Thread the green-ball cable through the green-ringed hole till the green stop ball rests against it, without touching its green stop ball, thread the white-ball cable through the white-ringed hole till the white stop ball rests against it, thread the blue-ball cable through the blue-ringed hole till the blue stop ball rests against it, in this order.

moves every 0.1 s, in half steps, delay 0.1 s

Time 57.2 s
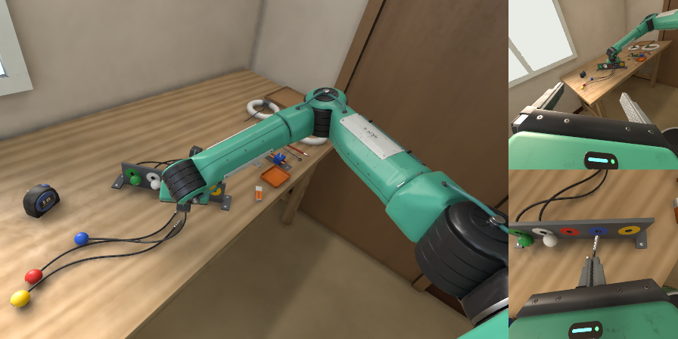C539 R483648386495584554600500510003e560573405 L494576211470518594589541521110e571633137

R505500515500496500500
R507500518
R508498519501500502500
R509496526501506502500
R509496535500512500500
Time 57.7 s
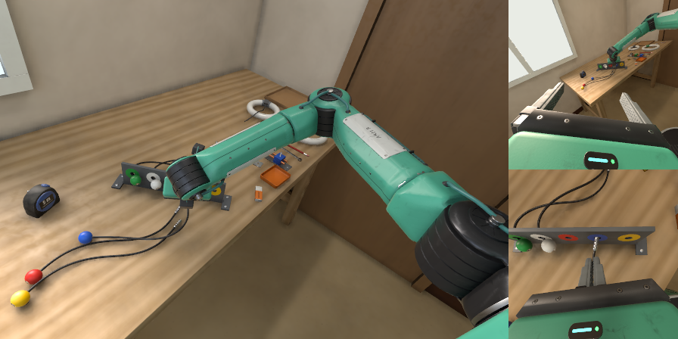C539 R484648390494584554599500511003e563572406 L494576211470518594589541521110e571633137

R510496539500514500500
R511496538500512500500
R509496523500508500500
R504496507
hold
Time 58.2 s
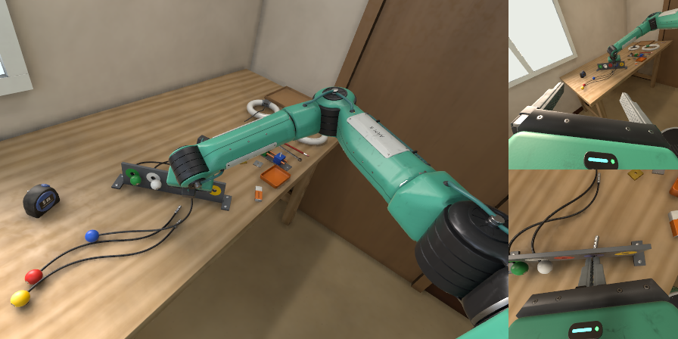C539 R485648399499584554600500501003e566572407 L494576211470518594589541521110e571633137

hold
hold
R503498500500500500540
R503498500500500500540
R502498499500500500525
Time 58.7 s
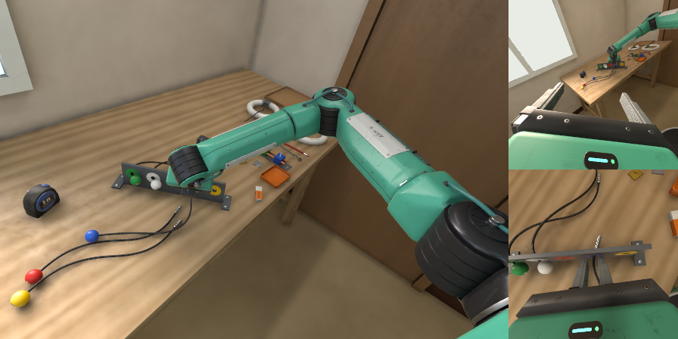C539 R485648398499584554600500501018e565572407 L494576211470518594589541521110e571633137

hold
R503492497
R503468495494500508500
R503444495486498514500
R506430500478498521500e565500515
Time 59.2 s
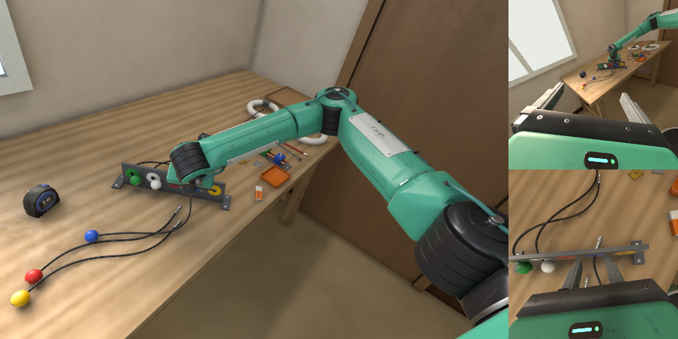C539 R485644398497586551600503501043e567572408 L494576211470518594589541521110e571633137

R509434508473498523500e577506516 Le496504501
R518458521473498523500e587510513
R522480532473496523500e589512509
R524494537473496523500e586512505
R523500536472498526500
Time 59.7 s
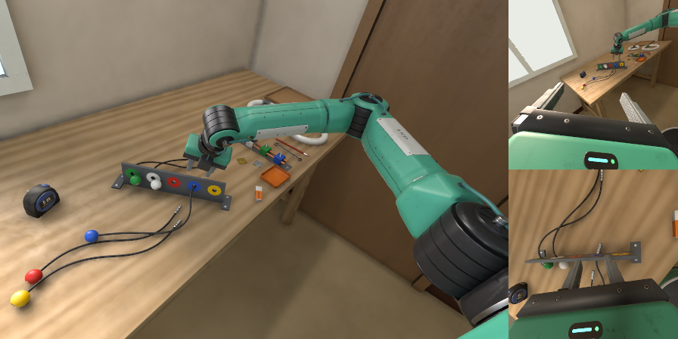C539 R488633402480592532598521501043e588573411 L494576211470518594589541521110e571633137

R516518528475498524500
R504536517478498521500
R492552506480498517500
R487562500483498514500
R487558498486498512500e494512500
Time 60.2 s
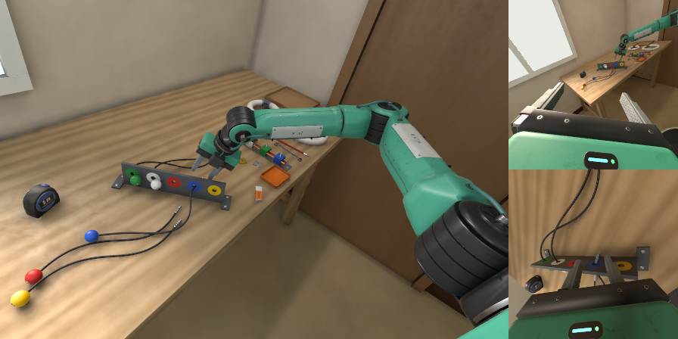C539 R489642408460591510591540495043e602576411 L494576211470518594589541521110e572633137

R489546496491498511500
R495526497495500507500
hold
R503498497498500501500
hold
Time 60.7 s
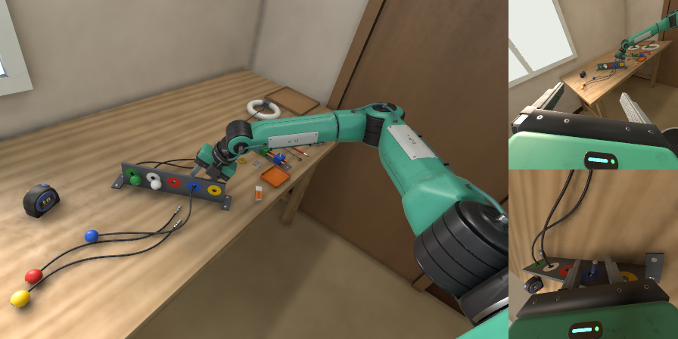C539 R487651408455589504589545493043e602577411 L494576211470518594589541521110e571633137

R503496500500500500500
R502496499500500500460
R502496499500500500460
R502498499500500500460
R502498499500500500480
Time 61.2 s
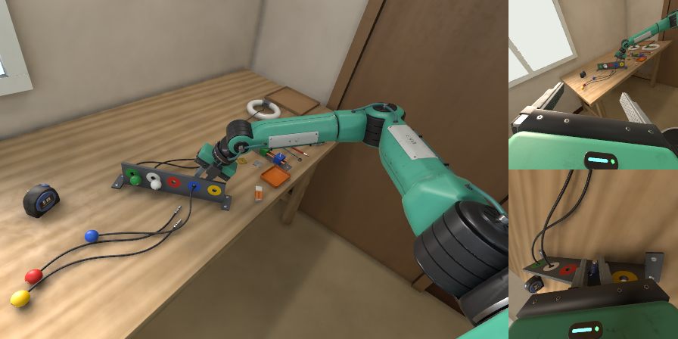C539 R487651408455589503589545493009e602577411 L494576211470518594589541521110e571633137

hold
hold
R505496503502500499500
R504484526505498496500
R501470554509496495500
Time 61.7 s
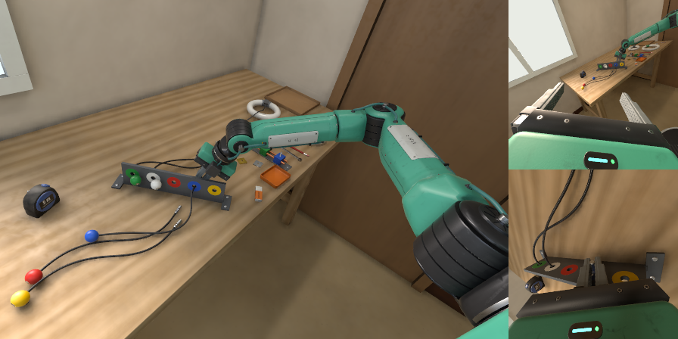C539 R487650408455589504589545493007e602577411 L494576211470518594589541521110e571633137

R499462582512496492500
R501466599515494493500e483496501
R503478608518494490500e477500501
R505490614521494490500e474500501
R506496615521494490500e464496501
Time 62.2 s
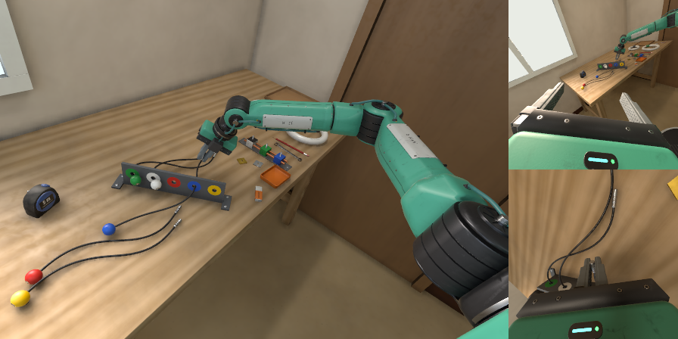C539 R486644432461591512592539503007e599576412 L494576211470518594589541521110e571633137

R505500614521494490500e463494500
R505498614521494490500e457494499
R505498614521494490500
R505498611519494492500
R504500607519494492500
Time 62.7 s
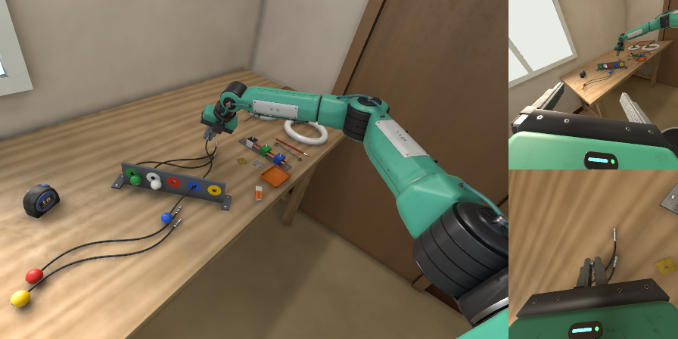C539 R487644462468591525595529514007e589575412 L494576211470518594589541521110e571633137

R506502590518496493500
R504506570516496494500
R504512551512498495500
R502516543
R503522537504498499500
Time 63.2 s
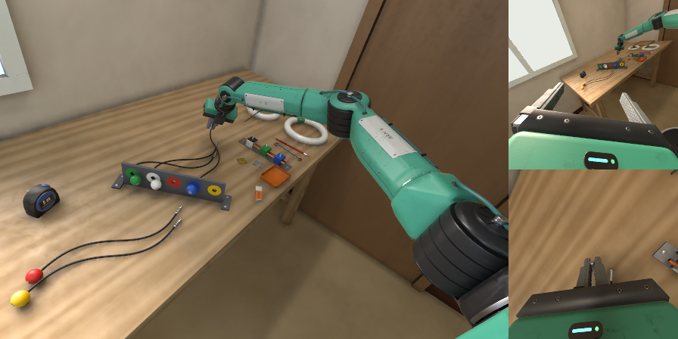C539 R487647482472589535595521521007e577573410 L494576211470518594589541521110e571633137

R503526534506498498500
R503526531
R504524526506500498500
R504520505506498498500
R503516479506498498500
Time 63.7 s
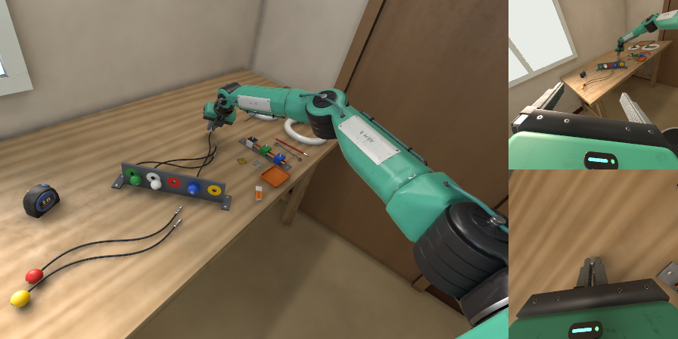C539 R487654490473589537596519522007e564574407 L494576211470518594589541521110e571633137

R502510469506498500500
R502508469504500499500
R500504479
hold
R500500494
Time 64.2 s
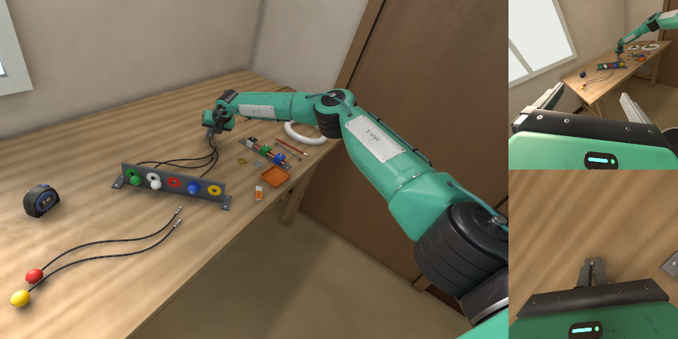C539 R487657485474588540596517523007e569574408 L494576211470518594589541521110e571633137

hold
hold
hold
hold
hold
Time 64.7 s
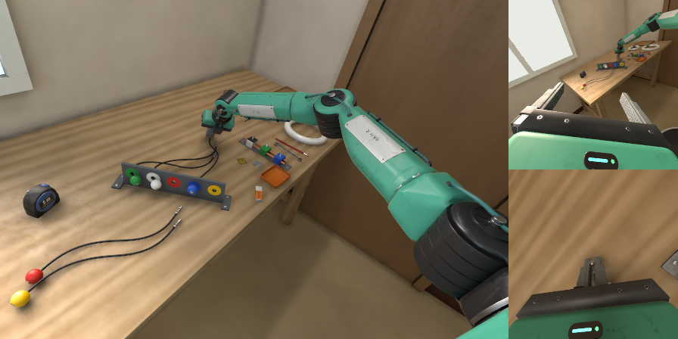C539 R487657485474588540596517523007e569574408 L494576211470518594589541521110e571633137

hold
hold
hold
hold
hold
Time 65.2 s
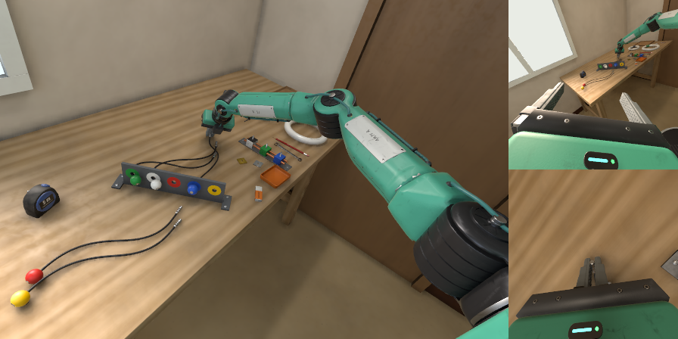C539 R487657485474588540596517523007e569574408 L494576211470518594589541521110e571633137

hold
hold
hold
hold
hold
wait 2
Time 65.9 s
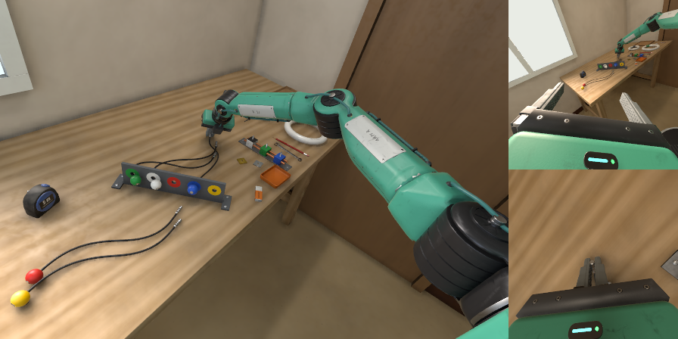C539 R487657485474588540596517523007e569574408 L494576211470518594589541521110e571633137

hold
hold
hold
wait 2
R502498496501498502522
hold
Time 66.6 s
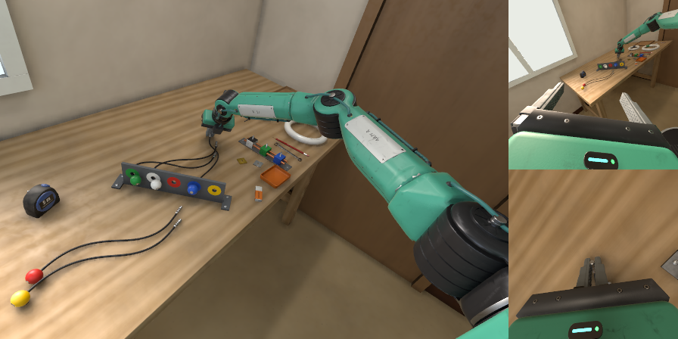C539 R487657485474588540596517523007e569574408 L494576211470518594589541521110e571633137

hold
hold
R505486496
R506464492
R511440488
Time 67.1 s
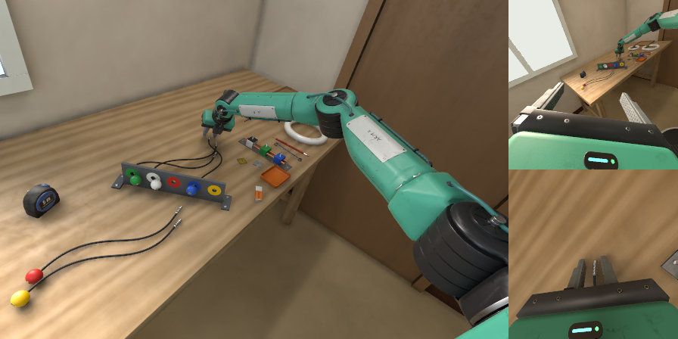C539 R487656484474588541595517524029e570574408 L494576211470518594589541521110e571633137

R514420486500502500500
R513412484
R511410482
R511422485
R509440489
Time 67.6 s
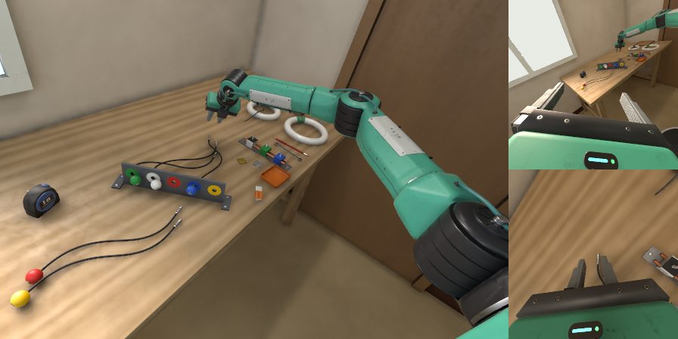C539 R489638481474587541596517524029e582573411 L494576211470518594589541521110e571633137

R506462492
R503480495
hold
hold
hold
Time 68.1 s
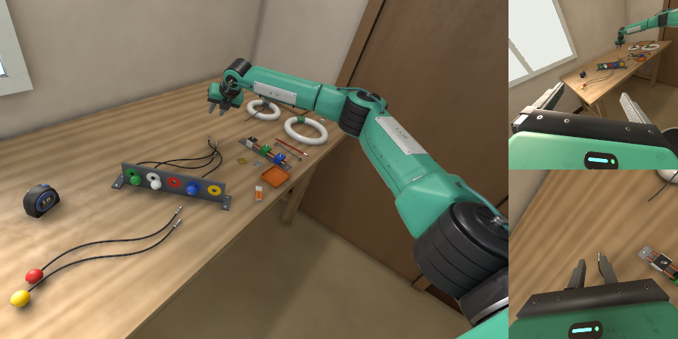C539 R490629479474588541596517524029e586572411 L494576211470518594589541521110e571633137

hold
hold
hold
hold
hold
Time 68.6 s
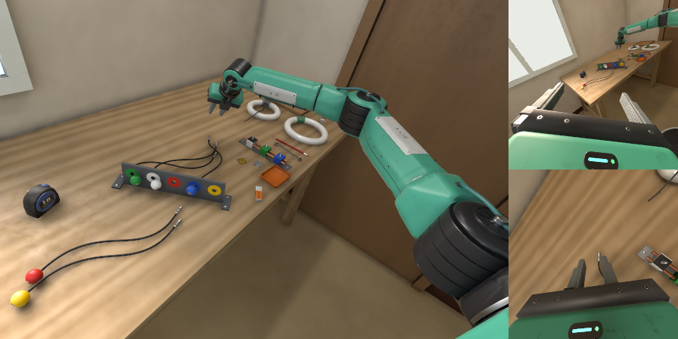C539 R490629479474588541596517524029e586572411 L494576211470518594589541521110e571633137

done
